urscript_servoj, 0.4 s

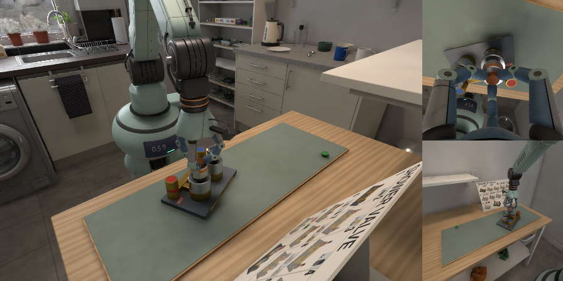R joints 2 18 103 1 51 94, 464 -18 120, 0 1 -100, -12 -99 -1, 20, tips 0 -18 132, 16 9 132, -16 8 132. Torso joints 261. Base. Camera 901 -203 469, -77 39 -51, 46 89 -2
servoj([0.0407, 0.3195, 1.7905, 0.0162, 0.8826, 1.6407])
rq_move(219)
set_thumb([0.000, -0.018, 0.132])
set_index([0.016, 0.009, 0.132])
set_middle([-0.016, 0.008, 0.132])
set_torso([0.261])
set_base([0.000, 0.000, 0.0000])

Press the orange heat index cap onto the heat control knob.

servoj([0.0401, 0.3191, 1.7914, 0.0158, 0.8821, 1.6414])
rq_move(201)
set_thumb([0.000, -0.023, 0.132])
set_index([0.020, 0.011, 0.132])
set_middle([-0.021, 0.011, 0.132])
